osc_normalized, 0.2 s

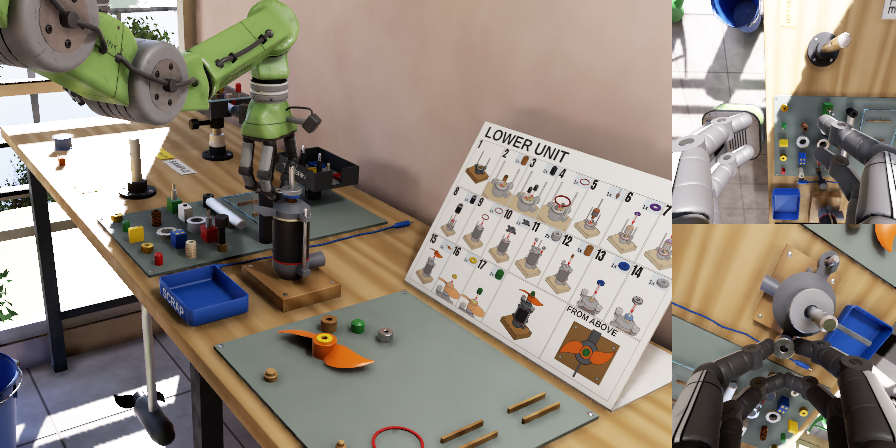R 560 90 150, 0 0 -100, -87 -50 0, 13, tips 19 -14 145, 18 15 145, -18 4 141, -18 -5 142. L 405 468 245, 0 0 -100, 100 0 0, 63, tips 18 40 147, 18 -39 147, -18 -39 147, -18 39 147. Base. Camera 20 -906 555, 52 77 -38, 84 -55 4

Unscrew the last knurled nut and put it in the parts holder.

[0.002, -0.002, 0.003, 0.000, 0.000, 0.000, 1.00, 0.001, -0.047, 0.035, 0.000, 0.059, 0.059, 0.000, 0.046, 0.039, 0.000, -0.043, 0.044, 0.000, 0.000, 0.000, 0.000, 0.000, 0.000, -0.02, 0.000, 0.000, 0.000, 0.000, 0.000, 0.000, 0.000, 0.000, 0.000, 0.000, 0.000, 0.000, 0.000, 0.000, 0.000]
